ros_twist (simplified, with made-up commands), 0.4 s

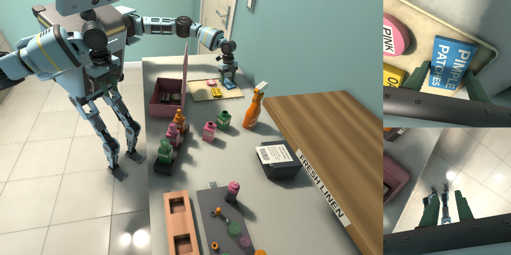R 460 -230 257, 0 0 -100, 0 -100 0, 30. L 660 451 21, 22 -12 -97, 51 86 0, 67. Base. Camera 1061 -605 735, -36 59 -72, 83 56 4

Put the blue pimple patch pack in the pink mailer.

right_twist: {linear: {x: 0.000, y: 0.000, z: 0.000}, angular: {x: 0.00, y: 0.00, z: 0.00}}
right_gripper: {position: 0.030}
left_twist: {linear: {x: 0.000, y: 0.000, z: 0.012}, angular: {x: 0.00, y: 0.00, z: 0.00}}
left_gripper: {position: 0.055}
cmd_vel: {linear: {x: 0.000, y: 0.000}, angular: {z: 0.000}}
